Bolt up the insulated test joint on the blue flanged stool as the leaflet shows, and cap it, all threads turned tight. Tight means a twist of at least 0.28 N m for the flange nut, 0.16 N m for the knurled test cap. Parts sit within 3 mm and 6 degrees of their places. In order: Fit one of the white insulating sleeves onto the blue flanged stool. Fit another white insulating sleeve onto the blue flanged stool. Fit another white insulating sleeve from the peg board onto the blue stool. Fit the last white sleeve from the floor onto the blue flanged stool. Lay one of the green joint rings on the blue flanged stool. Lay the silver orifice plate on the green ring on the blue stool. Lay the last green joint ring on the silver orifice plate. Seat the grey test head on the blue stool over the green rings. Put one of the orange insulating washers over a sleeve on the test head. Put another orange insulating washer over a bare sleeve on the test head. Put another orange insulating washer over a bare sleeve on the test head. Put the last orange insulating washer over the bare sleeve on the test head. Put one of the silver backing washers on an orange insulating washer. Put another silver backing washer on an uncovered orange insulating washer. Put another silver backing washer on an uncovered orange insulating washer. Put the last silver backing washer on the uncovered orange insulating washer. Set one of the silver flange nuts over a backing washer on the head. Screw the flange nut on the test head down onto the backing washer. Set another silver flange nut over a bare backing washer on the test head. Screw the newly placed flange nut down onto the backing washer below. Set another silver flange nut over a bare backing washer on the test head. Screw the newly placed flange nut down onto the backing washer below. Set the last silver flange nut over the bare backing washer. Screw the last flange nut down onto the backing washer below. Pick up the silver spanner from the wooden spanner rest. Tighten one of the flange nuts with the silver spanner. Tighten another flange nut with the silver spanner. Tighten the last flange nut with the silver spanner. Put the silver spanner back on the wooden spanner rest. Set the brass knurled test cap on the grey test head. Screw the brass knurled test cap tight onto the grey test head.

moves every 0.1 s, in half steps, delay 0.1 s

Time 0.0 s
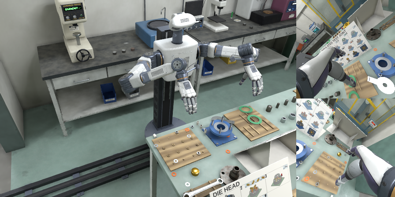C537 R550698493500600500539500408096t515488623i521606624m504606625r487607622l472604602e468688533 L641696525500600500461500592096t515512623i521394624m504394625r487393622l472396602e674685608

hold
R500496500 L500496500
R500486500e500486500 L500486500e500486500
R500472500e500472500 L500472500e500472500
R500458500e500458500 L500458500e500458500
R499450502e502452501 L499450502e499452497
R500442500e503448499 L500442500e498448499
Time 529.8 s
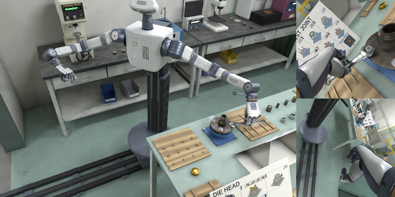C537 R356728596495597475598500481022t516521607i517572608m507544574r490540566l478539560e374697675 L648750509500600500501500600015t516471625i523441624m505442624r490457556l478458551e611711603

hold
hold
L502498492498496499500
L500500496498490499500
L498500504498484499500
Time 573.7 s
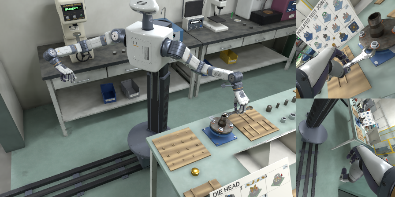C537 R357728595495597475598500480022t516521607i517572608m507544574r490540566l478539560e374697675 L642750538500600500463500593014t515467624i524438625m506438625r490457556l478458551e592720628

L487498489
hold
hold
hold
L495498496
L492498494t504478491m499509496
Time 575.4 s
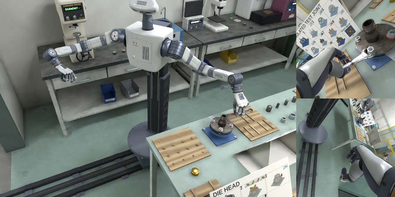C537 R357728595495597475598500481022t516521607i517572608m507544574r490540566l478539560e374697675 L640750532500600500474500596014t515467624i524438625m506438625r490457556l478458551e595719625

L498498499500502500500
hold
hold
L503500488500512500500
L507500481500522500500
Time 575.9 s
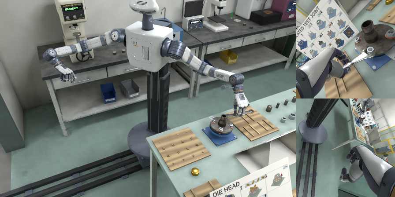C537 R356728595495597475598500480022t516521607i517572608m507544574r490540566l478539560e374697675 L639750532500600500475500597014t515467624i524438625m506438625r490457556l478458551e595719625

L506500483500520500500
hold
L501498498
hold
hold
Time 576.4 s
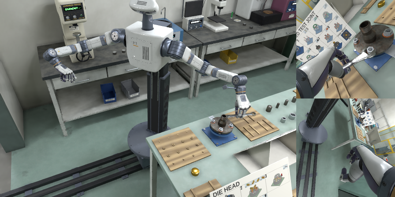C537 R356728595495597475598500481022t516521607i517572608m507544574r490540566l478539560e374697675 L640750529500600500486500599014t515467624i524438625m506438625r490457556l478458551e599717622

L503500490500512500500
L503500479500524500500
L502498481500520500500
hold
hold
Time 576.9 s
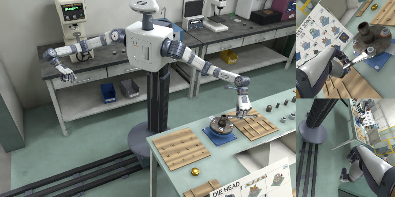C537 R357728595495597475598500481022t516521607i517572608m507544574r490540566l478539560e374697675 L641750526500600500497500600014t515467624i524438625m506438625r490457556l478458551e601716619

L500498500500500500500
hold
L501500494500508500500
L502500483500518500500
L501500480500522500500
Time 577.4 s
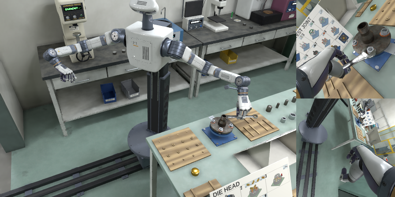C537 R357728595495597475598500481022t516521607i517572608m507544574r490540566l478539560e374697675 L641750526500600500500500600014t515467624i524438625m506438625r490457556l478458551e602716619

hold
L502500496
hold
L500498500500500500500
L501498498500502500500
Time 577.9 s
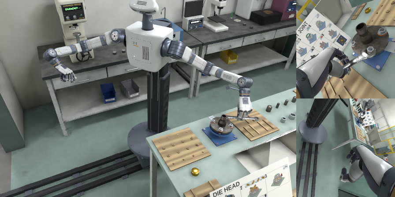C537 R356728595495597475598500480022t516521607i517572608m507544574r490540566l478539560e374697675 L641750524500600500508500600014t516467624i524438625m506438625r490457556l478458551e604715616

L500498487500512500500
L499500479500522500500
L500500482500520500500
L500500491
hold
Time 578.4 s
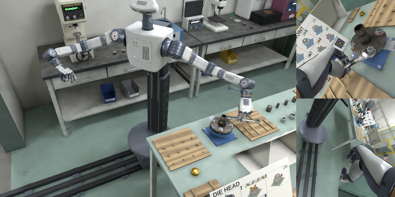C537 R357728595495597475598500481022t516521607i517572608m507544574r490540566l478539560e374697675 L640750520500600500520500598014t516467624i524438625m506438625r490457556l478458551e607714612

hold
hold
L499500488500512500500
L496500480500522500500
L498498481500520500500
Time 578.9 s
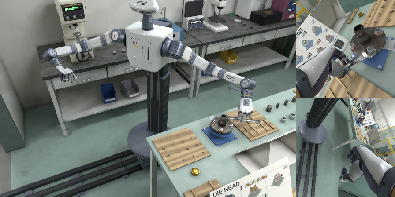C537 R356728595495597475598500481022t516521607i517572608m507544574r490540566l478539560e374697675 L640750519500600500527500596014t516467624i524438625m506438625r490457556l478458551e608713610

Lt502478492i497511496m500508497
L501498498
hold
hold
L499500488500512500500
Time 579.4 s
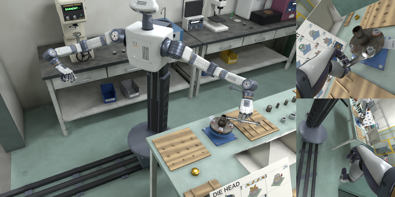C537 R356728595495597475598500480022t516521607i517572608m507544574r490540566l478539560e374697675 L640750518500600500531500595014t515467624i523438625m506438625r490457556l478458551e609713609

L494500480500522500500
L496500480500520500500
hold
hold
hold
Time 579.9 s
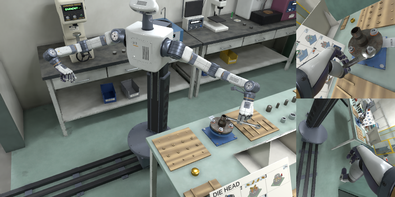C537 R356728595495597475598500481022t516521607i517572608m507544574r490540566l478539560e374697675 L639750515500600500541500591014t515467624i523438625m506438625r490457556l478458551e611712605

L498498490500512500500
L493498481500522500500
L493498481500520500500
L498500490
hold
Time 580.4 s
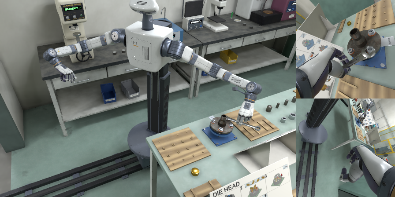C537 R356728595495597475598500481022t516521607i517572608m507544574r490540566l478539560e374697675 L638750513499600500551500586014t515468624i523438625m506438625r490457556l478458551e612710601

hold
hold
L494500488501512498500
L492500480501522498500
L492498480500520500500
